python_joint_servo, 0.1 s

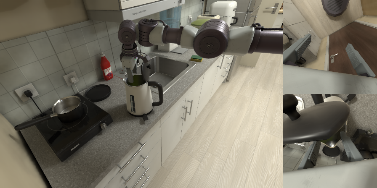R joints 83 31 -4 17 -25 -94 13, 657 -560 1133, 3 -20 -98, 31 93 -18, 57. L joints 161 5 -102 104 -58 66 -158, 307 -37 1400, 0 0 -100, 0 100 0, 104. Torso joints 845. Camera 625 64 1495, 0 -79 -61, -99 7 -9
right.servo_j([1.441, 0.548, -0.063, 0.305, -0.443, -1.637, 0.230])
right.gripper.move(0.057)
left.servo_j([2.802, 0.087, -1.782, 1.813, -1.012, 1.152, -2.766])
left.gripper.move(0.104)
torso.move(0.845)

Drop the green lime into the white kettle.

right.servo_j([1.473, 0.545, -0.057, 0.319, -0.462, -1.682, 0.243])
left.servo_j([2.802, 0.088, -1.782, 1.814, -1.012, 1.152, -2.765])
